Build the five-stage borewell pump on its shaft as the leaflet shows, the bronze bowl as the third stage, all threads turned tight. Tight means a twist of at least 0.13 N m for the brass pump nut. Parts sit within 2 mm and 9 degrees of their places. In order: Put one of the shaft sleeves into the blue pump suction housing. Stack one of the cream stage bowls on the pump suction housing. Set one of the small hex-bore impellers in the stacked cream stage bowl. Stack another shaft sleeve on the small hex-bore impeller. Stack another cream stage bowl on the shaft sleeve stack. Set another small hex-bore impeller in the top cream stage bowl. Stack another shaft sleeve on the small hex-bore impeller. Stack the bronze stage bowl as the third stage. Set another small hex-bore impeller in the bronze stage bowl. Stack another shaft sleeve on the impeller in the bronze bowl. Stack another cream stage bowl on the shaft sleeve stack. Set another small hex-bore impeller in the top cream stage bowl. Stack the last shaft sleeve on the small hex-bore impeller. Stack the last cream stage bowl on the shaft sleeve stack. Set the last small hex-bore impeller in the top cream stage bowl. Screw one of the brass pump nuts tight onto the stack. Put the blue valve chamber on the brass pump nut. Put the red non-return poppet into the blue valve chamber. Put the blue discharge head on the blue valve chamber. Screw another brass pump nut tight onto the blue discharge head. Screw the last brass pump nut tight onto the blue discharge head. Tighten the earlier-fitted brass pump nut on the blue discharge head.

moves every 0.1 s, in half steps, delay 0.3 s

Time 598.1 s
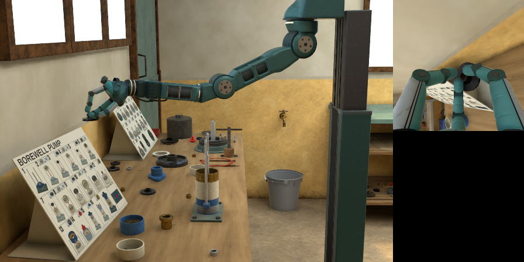C512 R408566661424554464549584523014t500489648i516509651m485508651e524549701

hold
hold
hold
hold
R524520507
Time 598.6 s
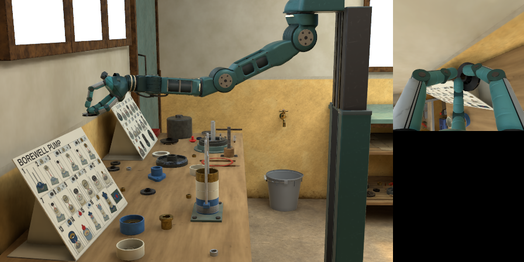C512 R408563661424554464549584523014t500489648i516509651m485508651e524544701

R547544515
R565562522
R571564525
R574570525
R572570524
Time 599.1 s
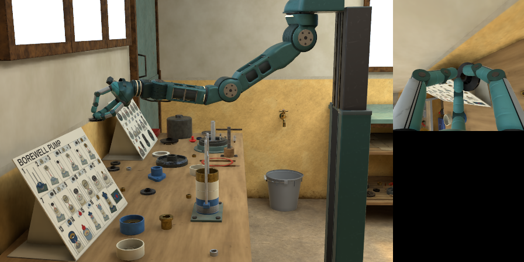C512 R414569663424554464549584523014t500489648i516509651m486508651e529553702

R574572522
R574570522
R572570524
R572570524
R572570524
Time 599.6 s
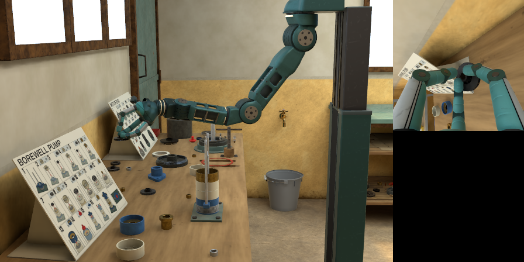C512 R434589670424554464549584523014t500489648i516509651m486508651e549575708

R572572524
R571570525
R571572525
R567576521
R557580517
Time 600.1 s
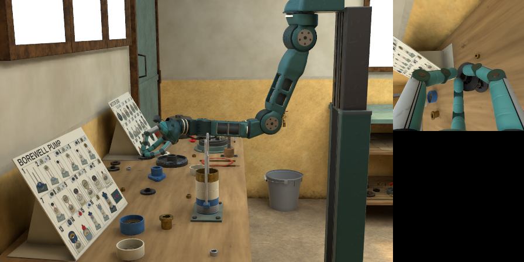C512 R455608676424554464549584523014t500489648i516509651m486508651e570587713

R535576512
R518570507
R506552503
R501534501
R500516500
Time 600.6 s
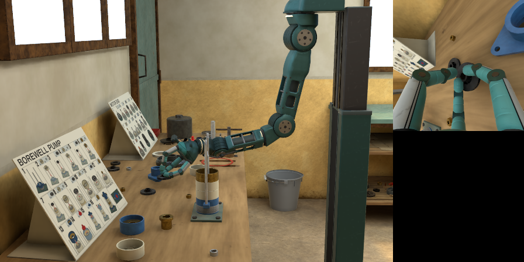C512 R469629681424554464549584523014t500489648i516509651m486508651e583591716

hold
hold
hold
hold
hold
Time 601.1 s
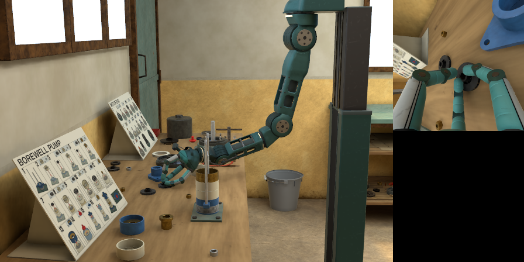C512 R470635682424554464549584523014t500489648i516509651m486508651e581591715

R500500497
hold
hold
hold
hold
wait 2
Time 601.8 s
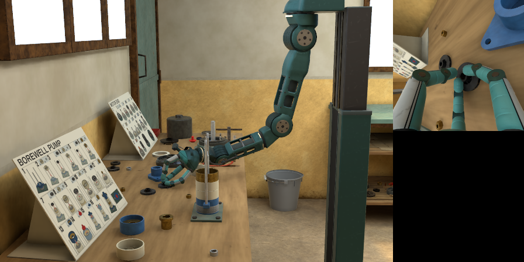C512 R470635681424554464549584523014t500489648i516509651m486508651e581591715

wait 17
Rt500498501i491495496m508495496
Rt500493503i498499499m501499499
Rt500487504i505503501m494503501
Rt500487503i507504501m492504501
Rt500491502i507504501m492504501
Ri507504502m493504502
Ri506504502m494503502
hold
R509500506i505503501m495503501
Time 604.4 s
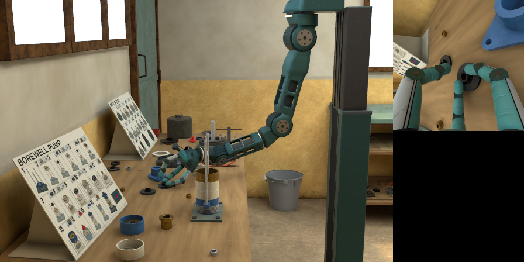C512 R469635681424554464549584523031t500475652i520511651m480511651e581590715

R521492513i505503501
R534480517
R543470520i499500500m501500500
R534474517i497498500m503498500
R516488507
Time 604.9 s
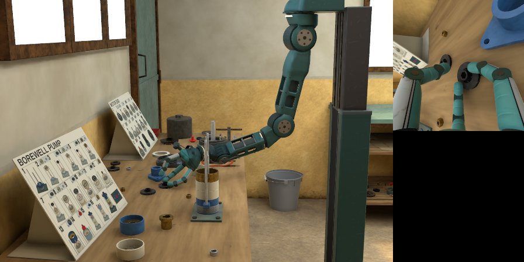C512 R472634682424554464549584523039t500474652i525514653m475514653e584591716

hold
hold
hold
Rt500496501i503502501m497502501
Rt500481505i516509504m484509504
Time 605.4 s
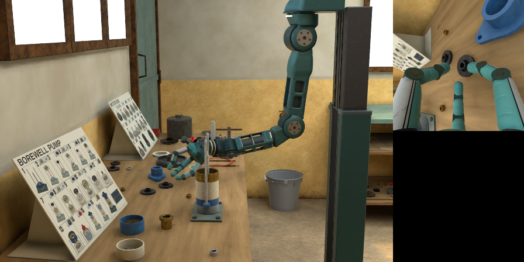C512 R478629685424554464549584523037t500474652i523513653m477513653e593592717

Rt500461505i534520504m466519504
Rt500450499i543525499m457525499
Ri536521496m463521496
Rt500476495
Rt500489497
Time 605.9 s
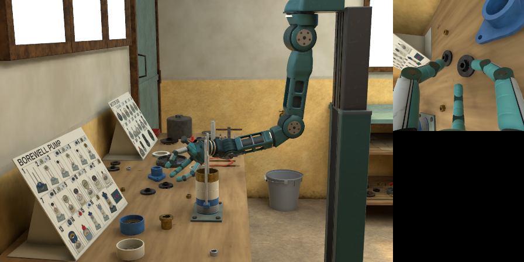C512 R478629685424554464549584523055t500463656i531518656m469518655e593592717

hold
hold
R496490499507492496500t500509500i498499499m503498499
R493480496514484489500t500515500i493496499m508496499
R491474497517482486500t500513500i491495499m510494499
